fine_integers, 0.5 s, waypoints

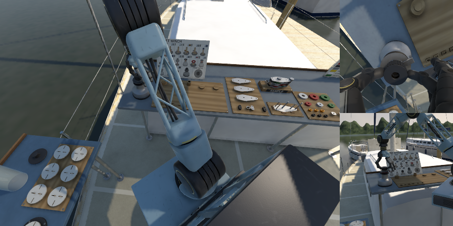R 785 -99 156, 0 0 -100, -94 -33 0, 52, tips 0 -40 164, 30 95 176, 0 35 163, -30 95 176. Base. Camera 2 162 770, 50 -34 -79, -56 -83 0
78512,-9945,15600,25570,-18200,17,5174,0,-4014,16371,3034,9474,17594,0,3490,16280,-3034,9459,17607,0,0,0

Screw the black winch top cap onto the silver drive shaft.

78476,-10052,15917,30507,-7311,36,5716,0,-4270,16821,3034,9437,17611,0,3758,16806,-3034,9423,17622,16,-1,1
